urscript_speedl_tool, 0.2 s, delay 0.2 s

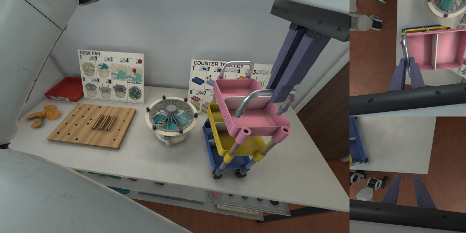R 544 254 179, 0 100 0, 98 0 -22, 32. L 199 164 211, 12 99 1, -9 0 100, 11. Base. Head 23 48. Camera 598, 0 74 67, 100 0 0

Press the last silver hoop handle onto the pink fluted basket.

speedl(in_tool([0.000, 0.000, 0.000, 0.00, 0.00, 0.00]), a=5) # right
rq_move(190) # right
speedl(in_tool([-0.021, -0.015, 0.031, 0.02, 0.01, 0.03]), a=5) # left
rq_move(254) # left
set_base([0.000, 0.000, 0.00])
set_head([0.00, 0.00])
